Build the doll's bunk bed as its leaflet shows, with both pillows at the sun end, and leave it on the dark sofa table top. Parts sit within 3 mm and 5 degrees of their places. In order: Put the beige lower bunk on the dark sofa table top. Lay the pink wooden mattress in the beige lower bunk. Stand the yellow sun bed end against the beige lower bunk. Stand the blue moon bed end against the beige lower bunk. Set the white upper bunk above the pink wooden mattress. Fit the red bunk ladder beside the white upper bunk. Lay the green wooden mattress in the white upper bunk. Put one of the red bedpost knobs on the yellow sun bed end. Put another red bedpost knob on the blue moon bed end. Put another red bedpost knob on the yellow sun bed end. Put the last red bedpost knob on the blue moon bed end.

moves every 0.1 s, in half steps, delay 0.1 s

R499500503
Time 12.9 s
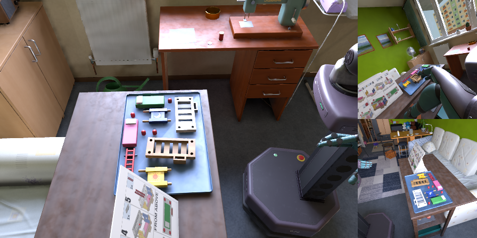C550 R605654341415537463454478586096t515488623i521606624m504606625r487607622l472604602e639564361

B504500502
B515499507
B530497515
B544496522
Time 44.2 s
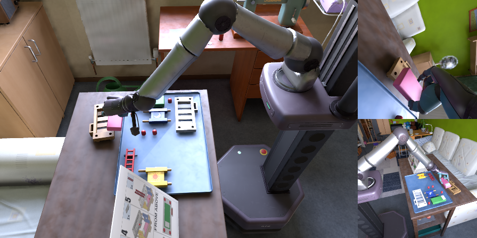C550 R428695418486586549401489491033t515514624i515580625m506544566r490540558l479539553e522585410

R415526528503482486500
R450540519502488492500m500501498r499501499l500501499
R480538509
R497524502
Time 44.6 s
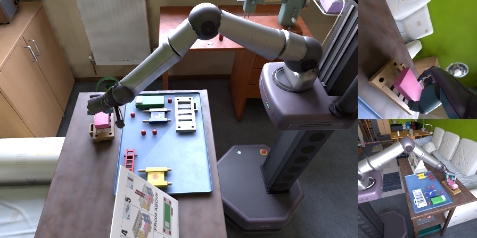C550 R415699422488587549402497481033t515514624i515580625m506544563r490541557l478541552e515596420

Rt500516498r500501499l500501499
hold
hold
hold
hold
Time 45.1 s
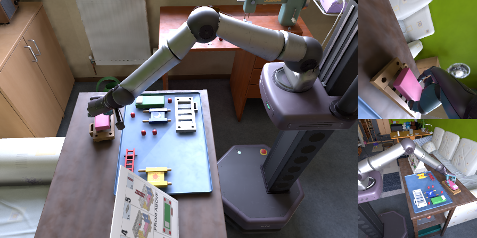C550 R415701422488587548402497481033t515514624i515580625m506545562r490542556l478542551e514599420

R503500501
hold
hold
R503498501
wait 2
R503502501
R503506501499502498500
R503512501
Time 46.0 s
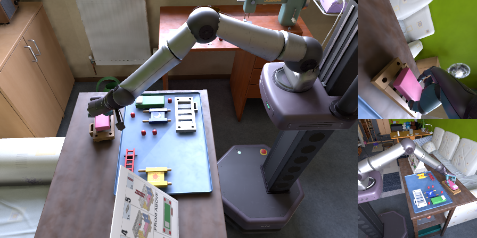C550 R415702422488587548402497481033t515514624i515580625m506545562r490542556l478542551e514599420

R501518502
R501520502
R501516502
hold
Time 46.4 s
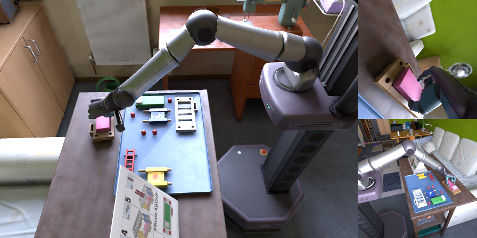C550 R415705422489587548402498482033t515514624i515580625m506545562r490542556l478542551e513601420

hold
hold
Rt501508499i501492499
R504498502t501500500i500499500
Rt500498500i500502500
